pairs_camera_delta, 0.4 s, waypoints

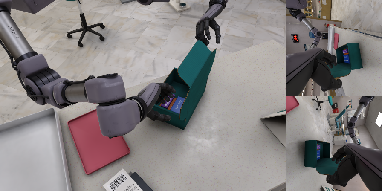R 66 39 659, 74 34 58, -9 -80 59, 45, tips 15 17 125, 23 77 126, 5 76 126, -13 77 121, -34 78 110. L 269 -213 872, 27 96 2, 95 -26 19, 45, tips 14 -17 124, 23 -77 126, 5 -77 126, -13 -77 122, -34 -78 110. Base. Camera 1487, -6 -65 -75

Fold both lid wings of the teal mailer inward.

R: position x=+2 y=+6 z=+0 rotation rx=-4.7 ry=+1.1 rz=-7.2 grip=-1 thumb thumb_x=+0 thumb_y=+0 thumb_z=+0 index index_x=+0 index_y=+0 index_z=+0 ring ring_x=+0 ring_y=+0 ring_z=+0 little little_x=+0 little_y=+0 little_z=+0 | L: position x=+7 y=-2 z=-3 rotation rx=-1.0 ry=+2.9 rz=+0.9 grip=+1 thumb thumb_x=+0 thumb_y=+0 thumb_z=+0 index index_x=+0 index_y=+0 index_z=+0 middle middle_x=+0 middle_y=+0 middle_z=+0 ring ring_x=+0 ring_y=+0 ring_z=+0 little little_x=+0 little_y=+0 little_z=+0 | base forward=+0 left=+0 turn_left=+0.0
